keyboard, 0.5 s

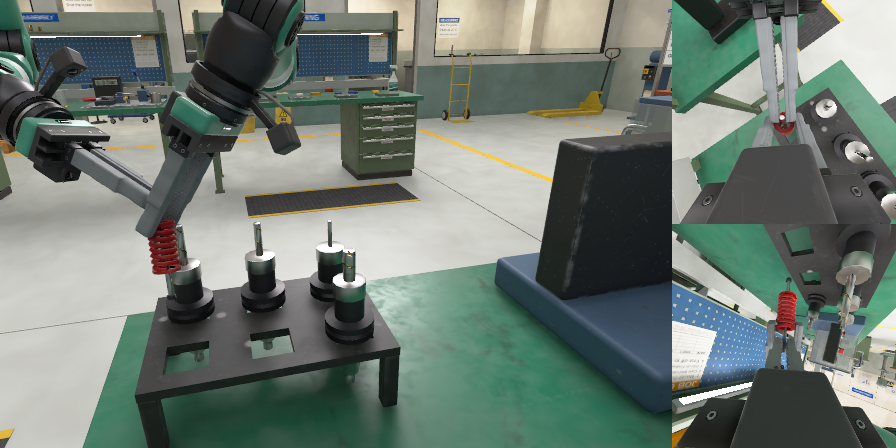R -207 144 447, 84 45 -31, 25 19 95, 7. L -195 170 439, -53 85 -6, 21 20 96, 30. Base. Camera 426, -1 37 93, 100 2 0

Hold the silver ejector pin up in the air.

R> d13 f80 s25 i11 q1 j3 x7 L> d11 f82 s21 i11 e1 j3 x30
